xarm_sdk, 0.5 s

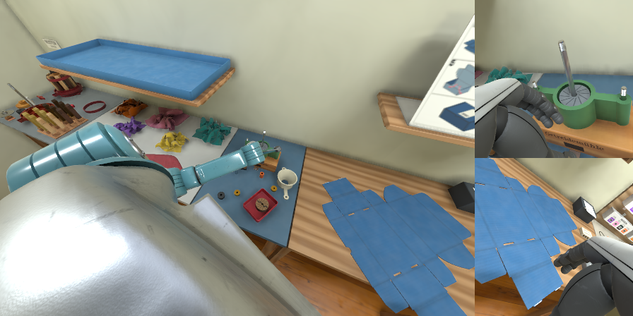R 385 -398 155, 0 0 -100, 100 0 0, 96, tips 15 -12 123, 21 106 124, 4 106 125. L 483 335 136, 39 -16 -91, -38 -92 0, 41, tips 15 -20 124, 24 -73 126, 6 -80 125. Base. Head 47 50. Camera 82 56 699, 44 47 -77, 73 -68 0
right.set_servo_cartesian([384.9, -397.6, 154.9, -180.0, 0.1, 90.0])
right.set_gripper_position(850)
right.move_thumb(15.0, -12.0, 123.1)
right.move_index(21.2, 105.6, 124.3)
right.move_middle(4.0, 106.3, 125.3)
left.set_servo_cartesian([482.8, 335.1, 135.8, 180.0, -24.6, -22.4])
left.set_gripper_position(366)
left.move_thumb(15.4, -19.8, 124.3)
left.move_index(23.6, -72.6, 125.6)
left.move_middle(6.1, -79.8, 125.4)
base.move(0.0, 0.0, 0.0)
head.move(46.9, 50.0)

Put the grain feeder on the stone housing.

left.set_servo_cartesian([471.1, 308.8, 84.6, 179.9, -24.8, -9.8])
left.set_gripper_position(321)
left.move_thumb(15.5, -21.5, 124.1)
left.move_index(23.6, -72.6, 125.3)
left.move_middle(6.1, -73.1, 125.3)
base.move(0.1, 0.0, 0.0)
head.move(46.8, 50.0)
